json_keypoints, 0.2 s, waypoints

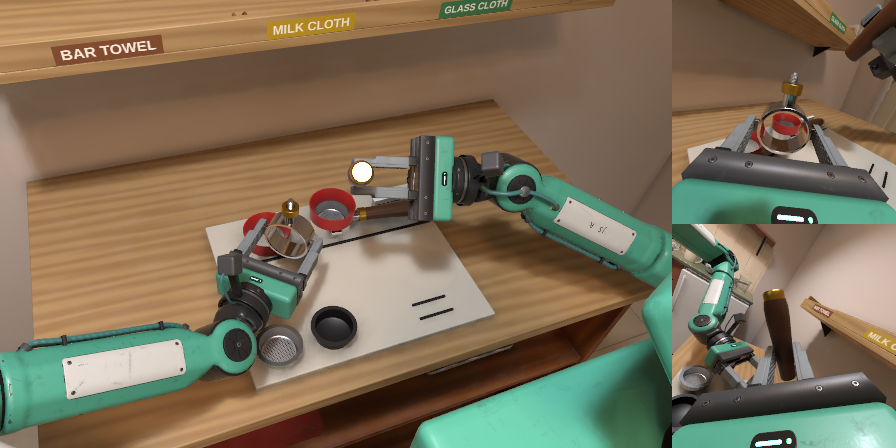R 531 8 256, 27 96 6, 67 -24 70, 25. L 572 92 119, 74 -68 -1, -68 -74 0, 81. Base. Camera 43 282 759, 61 -31 -73, -37 -93 8
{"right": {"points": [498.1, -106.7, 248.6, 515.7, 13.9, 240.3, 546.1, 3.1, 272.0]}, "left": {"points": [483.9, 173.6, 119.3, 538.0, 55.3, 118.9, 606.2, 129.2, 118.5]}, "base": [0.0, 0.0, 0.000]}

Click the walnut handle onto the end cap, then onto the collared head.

{"right": {"points": [524.0, -73.2, 250.4, 542.2, 45.6, 258.5, 559.8, 40.7, 266.6]}, "left": {"points": [483.8, 173.7, 119.4, 541.2, 59.1, 119.3, 602.6, 125.6, 118.9]}}
